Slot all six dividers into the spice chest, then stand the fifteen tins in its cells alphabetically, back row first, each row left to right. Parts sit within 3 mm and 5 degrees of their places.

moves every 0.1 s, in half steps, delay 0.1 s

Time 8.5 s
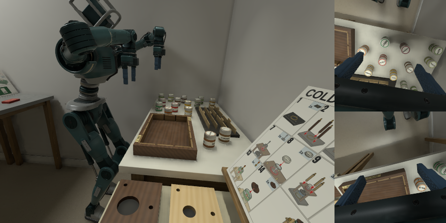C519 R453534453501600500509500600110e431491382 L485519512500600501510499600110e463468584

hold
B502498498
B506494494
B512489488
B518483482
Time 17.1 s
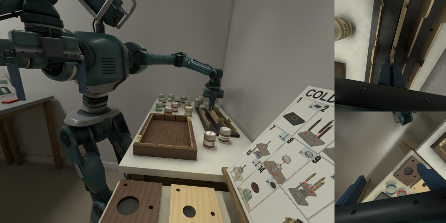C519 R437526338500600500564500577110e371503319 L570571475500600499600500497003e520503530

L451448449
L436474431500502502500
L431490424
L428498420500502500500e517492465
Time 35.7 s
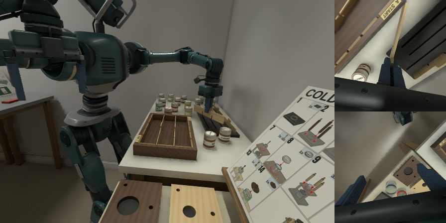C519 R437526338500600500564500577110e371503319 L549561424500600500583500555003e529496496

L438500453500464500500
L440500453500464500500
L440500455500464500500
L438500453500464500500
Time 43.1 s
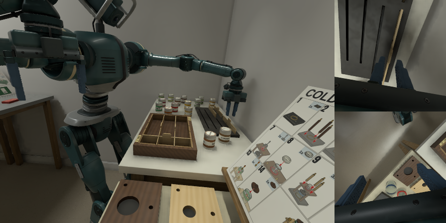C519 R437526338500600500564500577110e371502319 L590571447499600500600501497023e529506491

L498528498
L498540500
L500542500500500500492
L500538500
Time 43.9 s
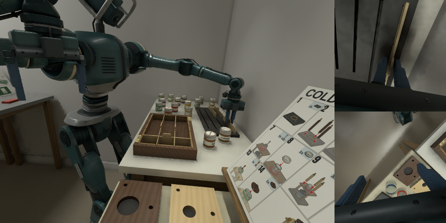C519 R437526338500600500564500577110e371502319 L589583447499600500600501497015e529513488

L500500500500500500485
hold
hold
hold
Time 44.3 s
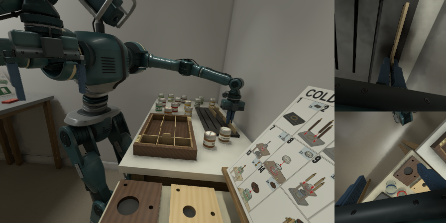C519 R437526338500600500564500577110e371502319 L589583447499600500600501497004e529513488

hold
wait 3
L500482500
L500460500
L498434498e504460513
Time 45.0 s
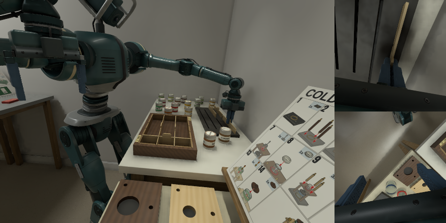C519 R437527338500600500564500577110e371502319 L589580447499600500600501497003e529511490

L493418497500498500500e503452518
L474424488500486500500e501454528
L452446477500474502500
L439468471500468502500
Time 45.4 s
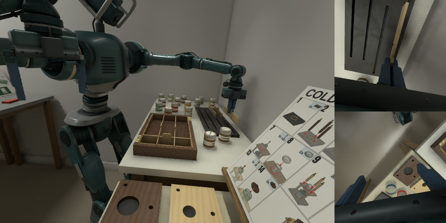C519 R437526338500600500564500577110e371502319 L587566446500600500600500502003e529503494

L432486469500466502500
L432496467500464500500
L432500467500464500500
L432500469500464502500e497486509
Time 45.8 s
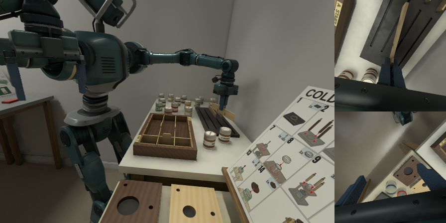C519 R437526338500600500564500577110e371502319 L571561438500600501595500531003e529499501

L432500467498464502500
L430500467498464500500
L432500467500464500500
L432500467500464502500
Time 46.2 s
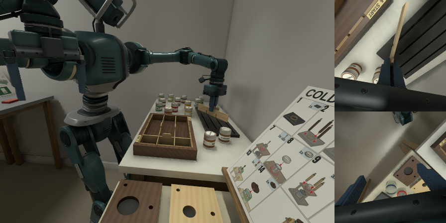C519 R437526338500600500564500577110e371502319 L557561432500600500585500552003e529497501

L432502467500464502500
L432502468500464500500
L432500469500464500500e500490478
L432500467500464500500e500486474
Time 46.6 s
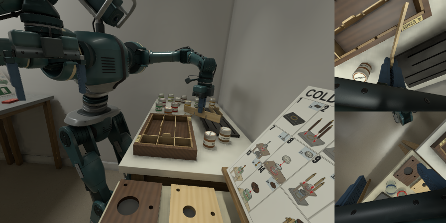C519 R437526338500600500564500577110e371502319 L542562425500600500567500574003e529496498

L432500469500464500500
L432498469500464500500
L432500467498464500500
L432500467498464502500
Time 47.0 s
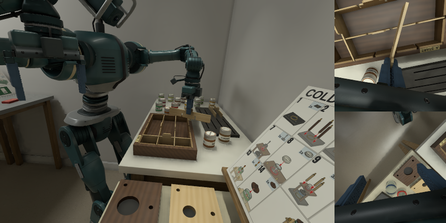C519 R437526338500600500564500577110e370502319 L525561417501600500541500591003e529493490

L432502469500464502500
L432512469500464500500
L436520470500466500500e492496453
L454528479500476500500e494502462
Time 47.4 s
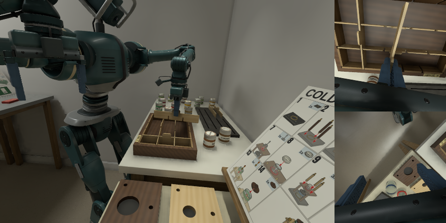C519 R437526338500600500564500577110e370502319 L511563410500600500519500598003e528493483

L478528489500488500500
L491520497
hold
hold
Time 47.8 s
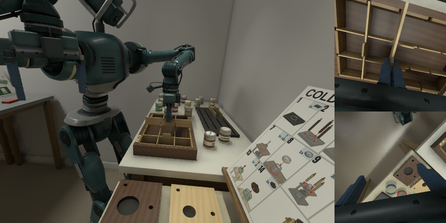C519 R437526338500600500564500577110e371502319 L505568408500600500507500600003e527495477

hold
L502506500
L502514500498500498500
L502520500
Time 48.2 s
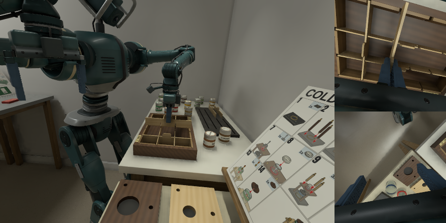C519 R437526338500600500564500577110e371502319 L505569407500600500507500600003e527495477

L502520500
L500518500
L500518500
L500522500
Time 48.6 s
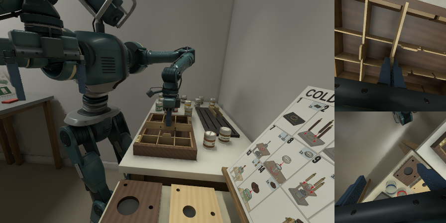C519 R437526338500600500564500577110e371502319 L505573407501600499507501600003e527497477

L502528500
L504532499
L504528501
L504522501
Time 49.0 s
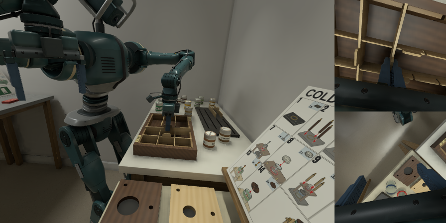C519 R437526338500600500564500577110e370502319 L504580407500600499507501600004e527502476

L504518499
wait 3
L500500500500500500500
hold
hold
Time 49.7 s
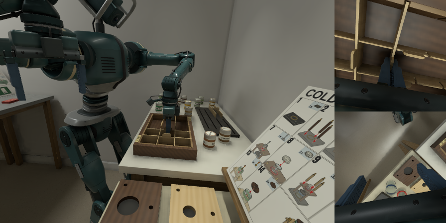C519 R437527338500600500564500577110e371502319 L505582407500600499507501600003e528503476

hold
L500500500500500500517
hold
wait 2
L500494500
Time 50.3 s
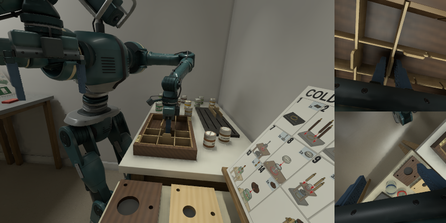C519 R437526338500600500564500577110e371502319 L505582407500600499507501600020e527503476

L500478500
L503454504500500500503
L510430513500506500500
L523424529500514500500
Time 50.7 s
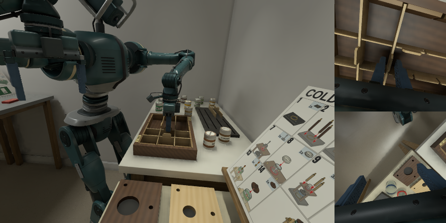C519 R437527338500600500564500577110e371502319 L505574408500600499508501600023e528498479

L544446556500524500500
L559472576502534500500e504480586
L564490581502538500500e500492589
L564498583500538500500e495498594
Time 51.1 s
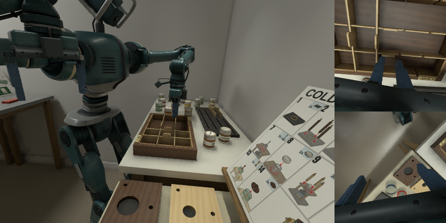C519 R437527338500600500564500577110e371502319 L516564421501600499528500596023e529494497

L564502583500538500500
L566500584502538500500
L566500584502538500500
L564500583500538500500
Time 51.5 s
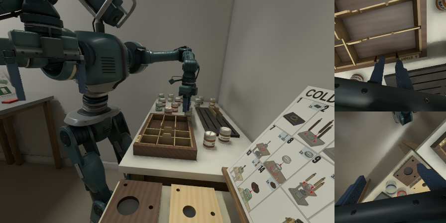C519 R437526338500600500564500577110e370502319 L529564437500600499552501586023e527494512

L566500582500538500500
L566500582502538500500e476502554
L566502582502540500500e474500553
L566500582500540498500e475506547
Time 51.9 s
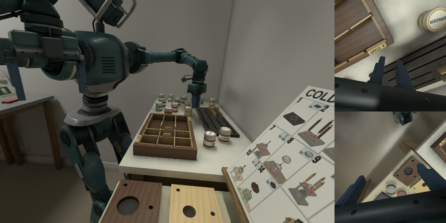C519 R437526338500600500564500577110e370502319 L544564456500600499574501567023e521496527

L564500583500538498500e478504538
L564500583502538500500e481506531
L566500582502538500500e484508525
L566500584502540500500e489508518
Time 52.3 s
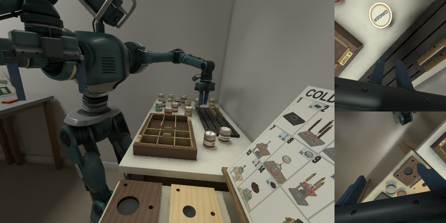C519 R437526338500600500564500577110e371502319 L558564474500600499590501543023e516498536

L566500582500540498500e490504514
L564506583500538498500
L564514581502538498500
L556524568502532498500
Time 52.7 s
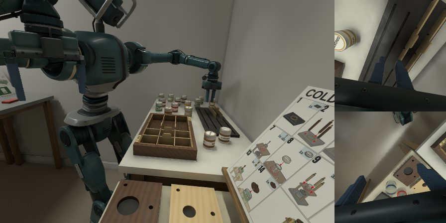C519 R437527338500600500564500577110e371503319 L573564493500600499599501515023e514499539

L535532543502520500500
L517530519502510500500
L507516505500504498500
L502504500500502498500
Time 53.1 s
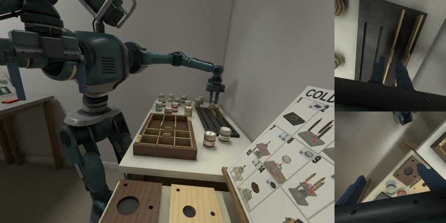C519 R437526338500600500564500577110e371502319 L581571503499600500600501498023e516502537

hold
hold
L500514500
L500528500500500502500
